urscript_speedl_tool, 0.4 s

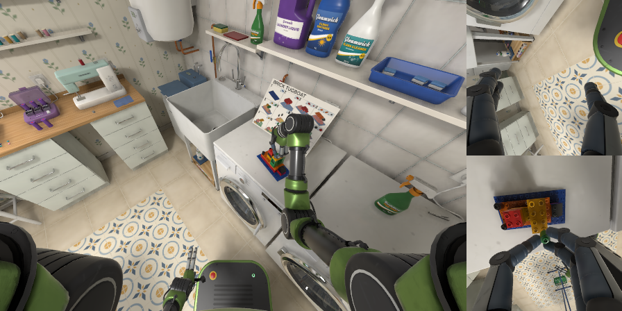R 211 608 491, 6 100 -5, 48 -7 -87, 3, tips 0 -13 144, 12 11 147, -12 5 146. L -220 1083 95, 0 69 72, 0 72 -69, 126, tips 0 75 145, 12 -74 147, -12 -74 147. Base. Head 0 52. Camera 1595, 0 78 62, 100 0 0

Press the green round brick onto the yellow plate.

speedl(in_tool([0.005, 0.002, 0.027, 0.00, 0.00, 0.00]), a=5) # right
rq_move(255) # right
set_thumb([0.000, 0.000, 0.000]) # right
set_index([0.000, -0.004, -0.003]) # right
set_middle([0.000, 0.000, 0.000]) # right
speedl(in_tool([0.000, 0.000, 0.000, 0.00, 0.00, 0.00]), a=5) # left
rq_move(0) # left
set_thumb([0.000, 0.000, 0.000]) # left
set_index([0.000, 0.000, 0.000]) # left
set_middle([0.000, 0.000, 0.000]) # left
set_base([0.000, 0.000, 0.000])
set_head([0.00, 0.00])
